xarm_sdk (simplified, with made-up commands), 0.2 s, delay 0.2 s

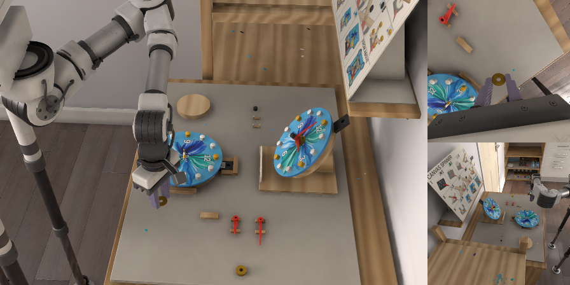R 515 -112 100, 1 -1 -100, -56 -83 0, 29. Base. Camera 658 -942 1089, -1 72 -70, 100 1 -1
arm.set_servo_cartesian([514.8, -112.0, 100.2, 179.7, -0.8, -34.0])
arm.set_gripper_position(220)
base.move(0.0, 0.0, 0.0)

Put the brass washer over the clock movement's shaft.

arm.set_servo_cartesian([539.4, -14.0, 99.5, 180.0, -0.6, -33.9])
arm.set_gripper_position(1)
base.move(0.0, 0.1, 0.0)
